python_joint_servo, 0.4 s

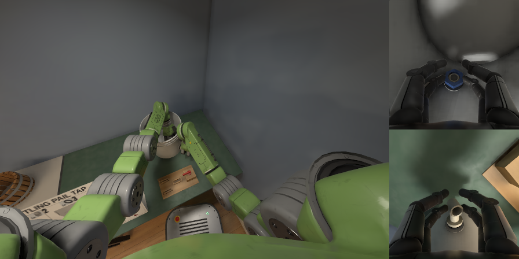R joints -25 -6 39 72 133 124 13, 479 -33 69, 11 -3 -99, -84 53 -10, 17, tips 18 -17 146, 18 17 147, -18 20 148, -18 -20 147. L joints -10 43 16 20 149 128 -63, 535 54 67, -43 -18 -89, 82 -50 -29, 27, tips 18 21 147, 18 -21 146, -18 -23 147, -18 23 147. Torso joints 719. Base. Camera 105 -11 816, 57 -9 -82, -15 -99 0
right.servo_j([-0.433, -0.109, 0.684, 1.254, 2.318, 2.161, 0.230])
right.gripper.move(0.017)
right.move_thumb(0.018, -0.017, 0.146)
right.move_index(0.018, 0.017, 0.147)
right.move_middle(-0.018, 0.020, 0.148)
right.move_ring(-0.018, -0.020, 0.147)
left.servo_j([-0.176, 0.745, 0.287, 0.342, 2.604, 2.226, -1.106])
left.gripper.move(0.027)
left.move_thumb(0.018, 0.021, 0.147)
left.move_index(0.018, -0.021, 0.146)
left.move_middle(-0.018, -0.023, 0.147)
left.move_ring(-0.018, 0.023, 0.147)
torso.move(0.719)
base.move(0.000, 0.000, 0.000)

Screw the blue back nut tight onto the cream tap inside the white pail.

right.servo_j([-0.168, 0.342, 0.529, 0.682, 2.571, 2.499, -0.169])
right.gripper.move(0.018)
right.move_thumb(0.018, -0.017, 0.147)
right.move_middle(-0.018, 0.012, 0.145)
right.move_ring(-0.018, -0.014, 0.146)
left.servo_j([-0.175, 0.739, 0.295, 0.344, 2.602, 2.231, -1.109])
left.move_index(0.018, -0.021, 0.147)
left.move_middle(-0.018, 0.014, 0.129)
left.move_ring(-0.018, -0.014, 0.129)
